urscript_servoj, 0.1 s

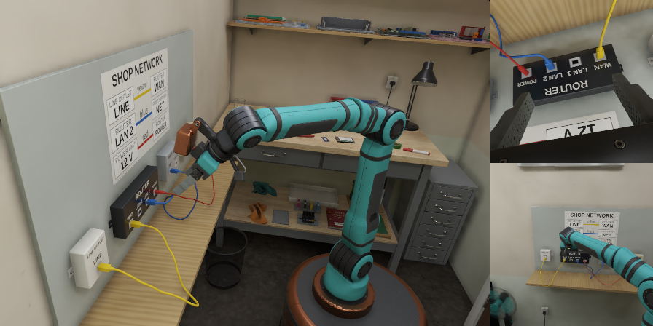R joints -41 -2 90 -30 61 48, 646 376 253, 67 0 -75, 0 100 1, 90. Camera 412 1151 713, 9 -89 -44, -99 -13 7
servoj([-0.7114, -0.0311, 1.5633, -0.5151, 1.0703, 0.8429])
rq_move(46)

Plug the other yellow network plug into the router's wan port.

servoj([-0.7143, -0.1042, 1.5468, -0.4863, 1.1686, 0.7937])
rq_move(16)
